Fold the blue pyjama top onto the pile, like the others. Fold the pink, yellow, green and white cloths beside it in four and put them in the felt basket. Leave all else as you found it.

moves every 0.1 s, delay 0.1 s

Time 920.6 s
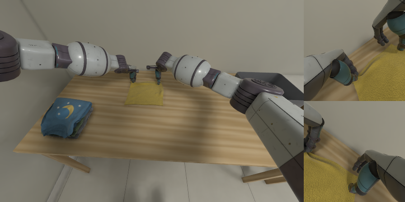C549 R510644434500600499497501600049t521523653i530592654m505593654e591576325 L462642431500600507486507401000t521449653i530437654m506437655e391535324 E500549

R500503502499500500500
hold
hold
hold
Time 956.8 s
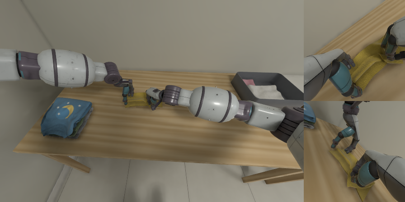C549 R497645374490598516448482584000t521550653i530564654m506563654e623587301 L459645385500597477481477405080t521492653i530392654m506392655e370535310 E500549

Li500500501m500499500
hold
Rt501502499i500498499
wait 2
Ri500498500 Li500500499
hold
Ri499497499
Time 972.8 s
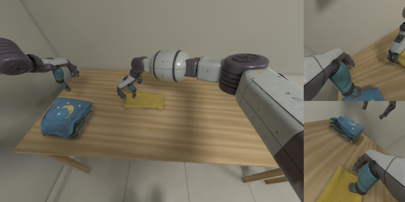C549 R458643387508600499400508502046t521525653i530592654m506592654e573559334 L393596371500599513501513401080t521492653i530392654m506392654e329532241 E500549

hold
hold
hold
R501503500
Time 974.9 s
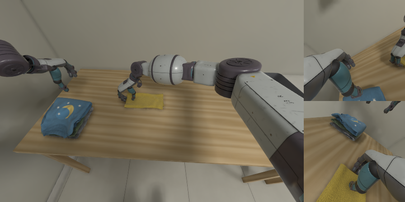C549 R457649387508600500400509501035t521531653i530588654m506585654e571562334 L392595370500599514502514401080t521492653i530392654m506392654e329533240 E500549

R504504500t501503500i500496500m500496500
R504504500i500496500m500495500
R504504500t500503500i500495500m500495500
R504504500i500495500m500495500
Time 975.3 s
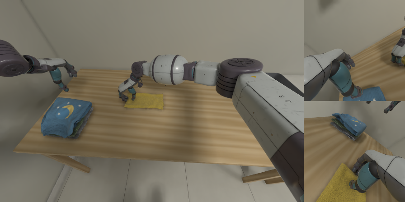C549 R458649387509600500400509501028t521534653i530585655m506580654e572562334 L392595370500599514502514401080t521492653i530392654m506392654e329533240 E500549

R504504500t500502501i500495500m500495500
R504504500t500502501i500495500m500495500
R504504500t500502501i500495500m500495500
R505504500t500504500i500495500m500495500
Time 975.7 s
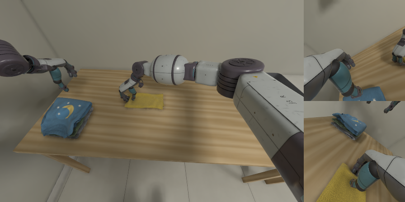C549 R460649387509600500400509501018t521538653i530579655m506574655e573562334 L392595370500599514502514401080t521492653i530392654m506392654e329533240 E500549

Rt500504500i500494500m500494500
R504504501t500504500i500494500m500494499
Rt500504500i500494500m500493499
Rt500502500i500493499m500497498
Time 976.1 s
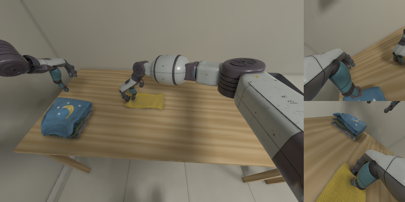C549 R461649387509600500400509501010t521542653i530574655m505571656e574562334 L392595370500599514502514401080t521492653i530392654m506392654e329533240 E500549

Rt500499500i500492499
R502504500i500492499m501498498
Rt500502500i500497499m501497499
Rt501514496i499492496m501493497
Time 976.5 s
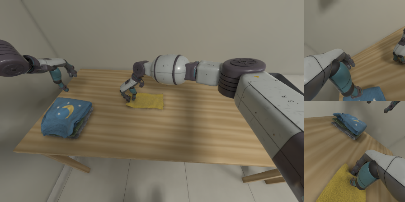C549 R461649387509600500400509501009t521540653i530569656m506571655e574562334 L392595370500599514502514401080t521492653i530392654m506392654e329533240 E500549

Rt502524492i499486493m501490495
R501504500t503530489i499481492m501487494
R501502500500500501500
R501499500500500502500
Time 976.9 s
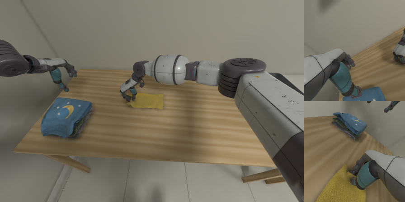C549 R461649387509600500400509501005t522544653i530569655m506570655e574562334 L391595370500599514502514401080t521492653i530392654m506392654e329533240 E500549

R503496500500500503500
R504493500500500504500
R505492500500500505500
R504492500500500505500
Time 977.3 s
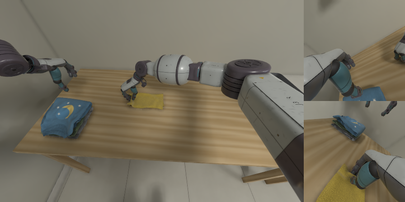C549 R462647387505600500400505501004t522545653i531570655m506570655e577562333 L392595370500599514502514401080t521492653i530392654m506392654e329533240 E500549

R504493500500500505500
R503494500500500505500e511501497 L500500500
R505494500500500504500
R506493500500500504500
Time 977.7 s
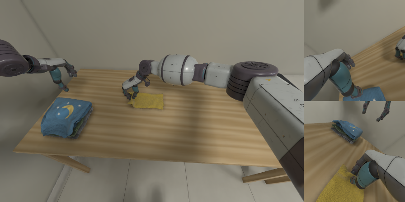C549 R464644387498600500400498501004t522545653i531570655m506570656e582563331 L392595370500599514502514401080t521492653i530392654m506392654e329533239 E500549

R506492500500500504500
R508493500500500504500
R510492500500500504500i498480491
R510492499500500504500
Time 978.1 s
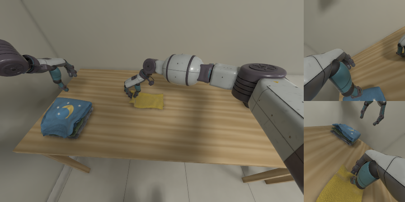C549 R466640387492600500400492501004t522546652i530570655m506570656e587564330 L392595370500599514502514401080t521492653i530392654m506392654e329533239 E500549

R511491500500500504500
R512490500500500504500m500488494
R512491500499500503500
R510494499499500502500
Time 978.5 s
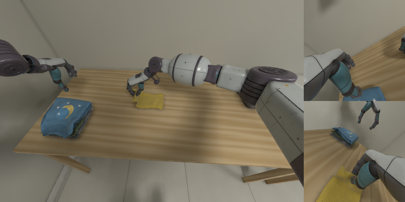C549 R471636387487599501401487501004t521546652i528570655m506570656e594565327 L392595370500599514502514401080t521492653i530392654m506392654e329533239 E500549

R506496500500500502500
hold
hold
hold
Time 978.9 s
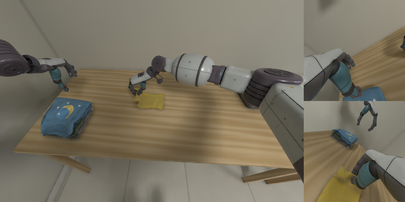C549 R473635387484599500401484501004t521546652i527571655m505570656e597566325 L392595370500599514502514401080t521492653i530392654m506392654e329533240 E500549

hold
R502498500500500501500
R504496500500500502500e505499498
R506494500500500504500e508500496
R507492500500500505500
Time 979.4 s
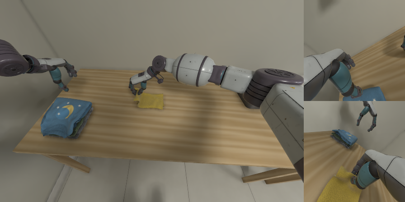C549 R474634387483599500401483501004t521546652i527571655m505570656e598566325 L392595370500599514502514401080t521492653i530392654m506392654e329533239 E500549

R509493500500500505500
R509493500500500505500
R509494499500500505500
R509494500500500505500
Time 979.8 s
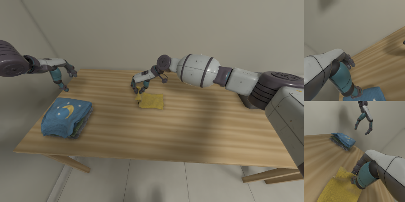C549 R477631387477597500403477501004t521546652i527571655m505570656e603568322 L392595370500599514502514401080t521492653i530392654m506392654e329533240 E500549

R509494500500500506500
R509495500500500506500
R509497500500500505500
R509496500500500505500
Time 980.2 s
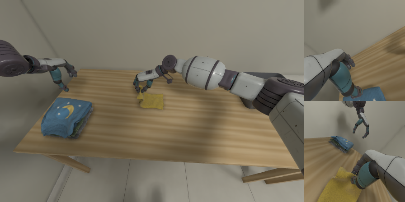C549 R480628387469595501405469501004t521546652i527571655m505570656e608572319 L392595370500599514502514401080t521492653i530392654m506392654e329533240 E500549

R509497499499500505500
R510497500500500505500
R510498500500500505500
R510498500500500505500e509507492
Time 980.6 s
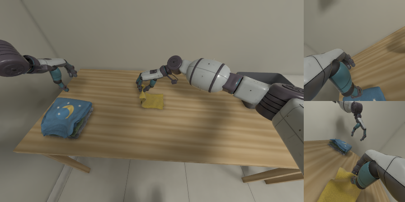C549 R484627387462593500407462501004t521547652i527571655m505570656e611575315 L392595370500599514502514401080t521492653i530392654m506392654e329533240 E500549

R510499500500500506500e508507492
R510501500500500506500e507510491
R510504500500500505500e505513491
R509506499500500505500
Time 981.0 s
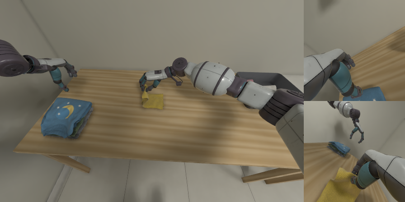C549 R488626387455589501411455501004t521547652i527571655m505570656e615579312 L392595370500599514502514401080t521492653i530392654m506392654e329533240 E500549

R509508500500500505500
R510509500500500505500
R511509500500500505500
R511509500500500505500
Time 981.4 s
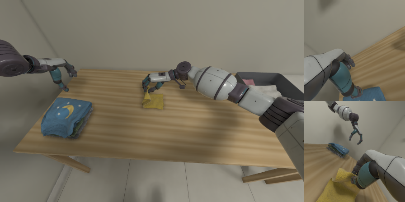C549 R491629387449586501414449501004t521547652i527571655m505570656e616585308 L392595370500599514502514401080t521492653i530392654m506392654e329533240 E500549

R511510500500500505500
R511511500500500505500
R511512500500500505500
R511511500500500504500e502509492
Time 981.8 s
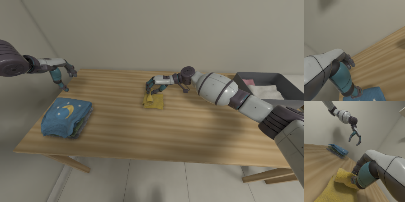C549 R496633387443582501418443501004t521547652i527571655m505570656e618591303 L392595370500599514502514401080t521492653i530392654m506392654e329533240 E500549

R511510499500500503500
R511509499
R509508499500500501500
R506504501500500501500
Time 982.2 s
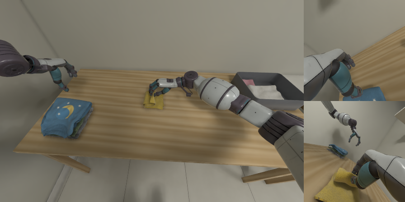C549 R501637386439579501421439501003t521547652i527571655m505570656e619595300 L392595370500599514502514401080t521492653i530392654m506392654e329533240 E500549

R503502500
R501501500
hold
hold
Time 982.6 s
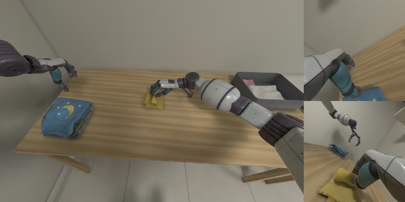C549 R502638387439579501421439501003t521547652i527571655m505570656e619596299 L392595370500599514502514401080t521492653i530392654m506392654e329533240 E500549

R502500500
R504501500
R506501500
R507502500
R507501500
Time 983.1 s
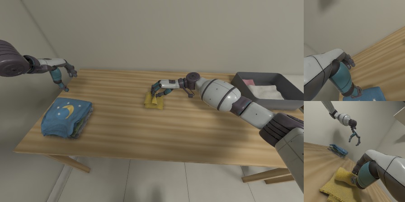C549 R504638387439579501421439501003t521547652i527571655m505570656e619596299 L392595370500599514502514401080t521492653i530392654m506392654e329533240 E500549

R506501500
hold
hold
hold
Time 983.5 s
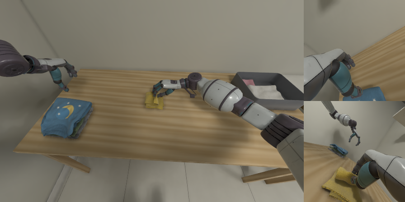C549 R506639387439579501421439501003t521547652i527571655m505570656e620596298 L392595370500599514502514401080t521492653i530392654m506392654e329533240 E500549

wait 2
R501500500t502515494i502486494m501494496
R502500500500500499500t501499499i502501498m500505498
Rt500487501i502510499m500512499
R502500500500500499500t500485502i501512500m500512499
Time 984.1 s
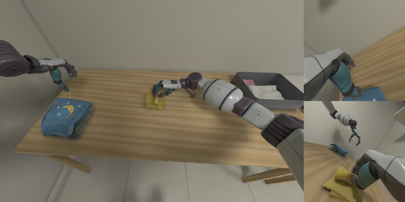C549 R507639387439580501420439501008t522545652i529573654m506574655e620595298 L392595370500599514502514401080t521492653i530392654m506392654e329533240 E500549

R502501499500500498500t500486502i501512500m500510500
R502500500t500494501i500505500m500503500
R501500500500500499500t500499500i499500500
R502501500500500499500i500498500
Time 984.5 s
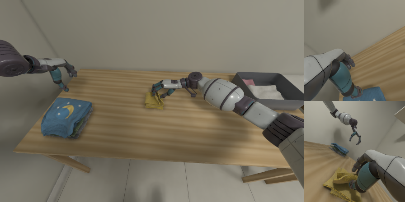C549 R508639387441581501419441501033t522531654i530585654m505584654e621594298 L392595370500599514502514401080t521492653i530392654m506392654e329533240 E500549

R502501500500500498500t500502500e503494502
Rt500501500
R501499500
hold
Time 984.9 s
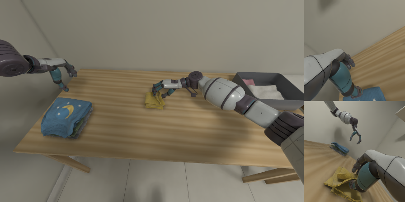C549 R508639386443582501418443501031t522532653i530583654m505584654e622593299 L392595370500599514502514401080t521492653i530392654m506392654e329533240 E500549

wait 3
Rt500496500i500504500m500503500
Rt500493500i500507500m500507500
Rt500490500i500510500m500510500
Rt500489500i500511500m500511500
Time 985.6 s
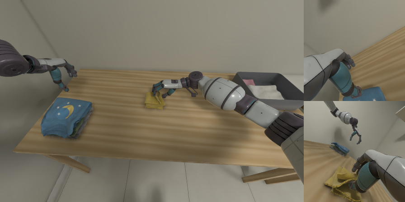C549 R508639386443582501418443501037t521529654i530586654m505586654e622593299 L392595370500599514502514401080t521492653i530392654m506392654e329533240 E500549

Rt500490500i500510500m500509500
hold
hold
hold
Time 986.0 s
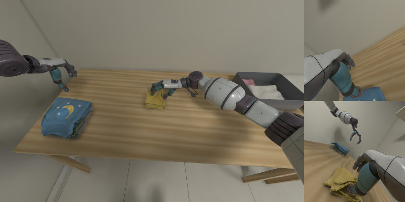C549 R508639386443582501418443501060t521518654i530599654m505598654e622593299 L392595370500599514502514401080t521492653i530392654m506392654e329533240 E500549

hold
hold
R501500500
R502499500
R502499500
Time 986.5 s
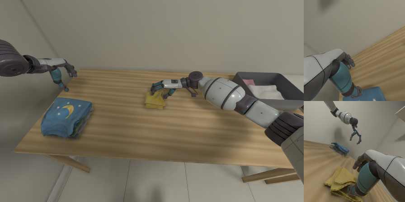C549 R508639386443582501418443501062t521517654i530599654m505599654e622593299 L392595370500599514502514401080t521492653i530392654m506392654e329533240 E500549

R502499500
R502499500
R502499500
R502499500
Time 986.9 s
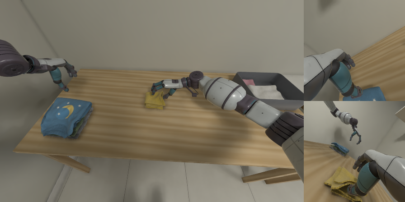C549 R509639387443582501418443501062t521517654i530599654m505599654e623592298 L392595370500599514502514401080t521492653i530392654m506392654e329533240 E500549

R502500500
R502500500
R502499500
R502499500
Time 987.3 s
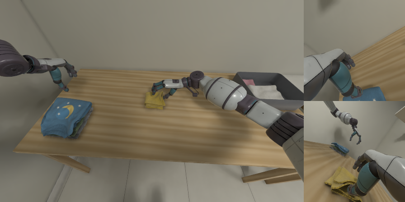C549 R510638387443582501418443501062t521517654i530599654m505599654e623592298 L392595370500599514502514401080t521492653i530392654m506392654e329533240 E500549

hold
R501500500
hold
hold
hold
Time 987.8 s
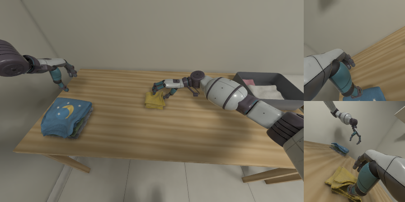C549 R511638387443582501418443501062t521517654i530599654m505599654e623592298 L392595370500599514502514401080t521492653i530392654m506392654e329533240 E500549

R504500499t500506500i500497500m500497500
R508500499500500499500t500507500i500495500m500495500
R512499500
R513499500500500498500i500495500m500496500
R511498500500500497500t500503499i500499500m500499500
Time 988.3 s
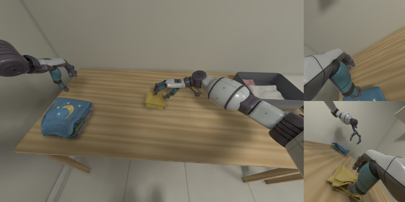C549 R514638386443582501418443501052t521523654i530595654m505595654e625592297 L392595370500599514502514401080t521492653i530392654m506392654e329533240 E500549

R508496500500500496500t500509498i499495499m500497499e507487502
R505493500499500495500t500499500i500501500m501500500
R504492500499500494500t500498500i500499500m500499500
R502491500500500494500
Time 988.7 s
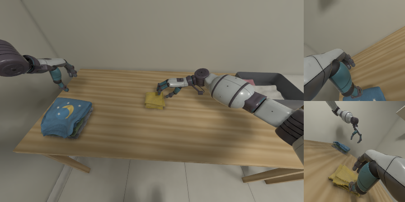C549 R518637386448585501415448501043t522528652i530591654m506592654e628587297 L392595370500599514502514401080t521492653i530392654m506392654e329533240 E500549

R501491500500500495500t500498500
R500491500500500495500
R499492500500500494500
R499492500500500494500
